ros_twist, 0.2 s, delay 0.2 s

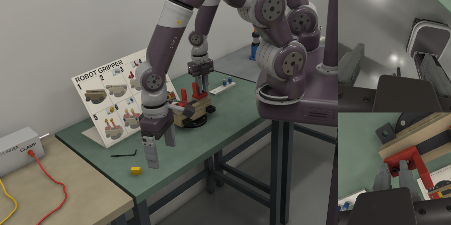R 427 -136 120, -1 0 -100, 66 75 0, 17. L 323 433 207, 0 0 -100, 0 -100 0, 94. Base. Camera -99 1131 764, 42 -77 -47, -90 -42 -12

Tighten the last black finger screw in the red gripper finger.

right_twist: {linear: {x: -0.002, y: -0.002, z: 0.001}, angular: {x: 0.00, y: -0.01, z: 0.06}}
right_gripper: {position: 0.000}
left_twist: {linear: {x: 0.000, y: 0.000, z: 0.000}, angular: {x: 0.00, y: 0.00, z: 0.00}}
left_gripper: {position: 0.094}
cmd_vel: {linear: {x: 0.000, y: 0.000}, angular: {z: 0.00}}
